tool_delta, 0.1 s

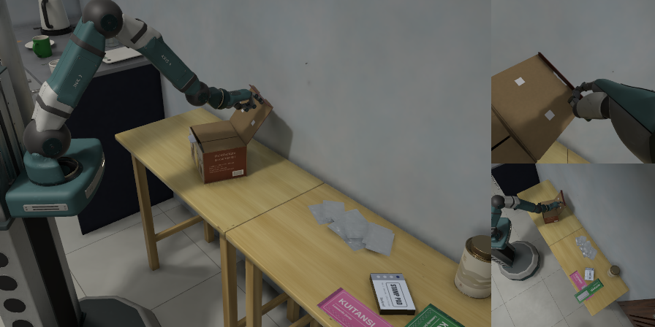R 10 689 1416, 40 88 25, 74 -47 47, 0, tips 33 78 94, 29 109 121, 6 40 64. Base. Camera 923, 0 53 85, 100 1 0

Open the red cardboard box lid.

R499502500499500500500t500501500i500502499m500500500
